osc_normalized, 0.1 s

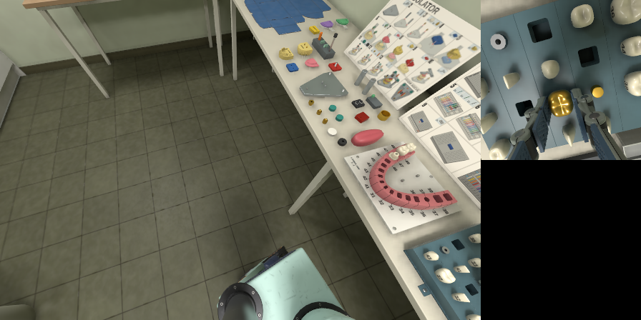R 478 -136 60, 0 -1 -100, 97 -23 0, 30. Base. Camera -47 192 614, 24 43 -87, 87 -49 0

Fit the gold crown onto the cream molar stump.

[0.000, 0.000, 0.031, 0.000, 0.000, 0.000, 0.64, 0.000, 0.000, 0.000]
